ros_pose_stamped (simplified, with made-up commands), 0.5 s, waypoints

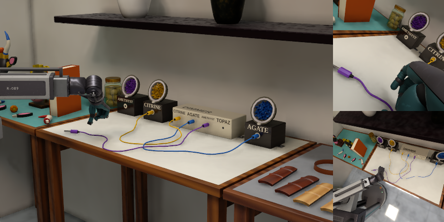R 407 -378 68, -2 22 -98, 99 12 0, 20, tips 16 20 106, 17 75 105, 6 37 87, -8 32 78, -18 32 70. Base. Camera -1501 -1543 674, 89 38 -24, 39 -92 -1
pose: {position: {x: 0.4073, y: -0.3777, z: 0.0680}, orientation: {x: -0.660, y: -0.743, z: -0.075, w: 0.082}}
gripper: {position: 0.0204}
thumb: {thumb_x: 0.0164, thumb_y: 0.0205, thumb_z: 0.1056}
index: {index_x: 0.0166, index_y: 0.0753, index_z: 0.1055}
middle: {middle_x: 0.0058, middle_y: 0.0365, middle_z: 0.0865}
ring: {ring_x: -0.0083, ring_y: 0.0318, ring_z: 0.0780}
little: {little_x: -0.0181, little_y: 0.0325, little_z: 0.0705}
base: {forward: 0.0000, left: 0.0000, turn_left: 0.000}

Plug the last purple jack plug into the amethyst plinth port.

pose: {position: {x: 0.4076, y: -0.3773, z: 0.0680}, orientation: {x: -0.660, y: -0.743, z: -0.076, w: 0.082}}
gripper: {position: 0.0198}
thumb: {thumb_x: 0.0166, thumb_y: 0.0203, thumb_z: 0.1048}
index: {index_x: 0.0167, index_y: 0.0749, index_z: 0.1054}
middle: {middle_x: 0.0057, middle_y: 0.0367, middle_z: 0.0867}
ring: {ring_x: -0.0083, ring_y: 0.0317, ring_z: 0.0776}
little: {little_x: -0.0181, little_y: 0.0326, little_z: 0.0704}
base: {forward: 0.0202, left: 0.1009, turn_left: 0.000}
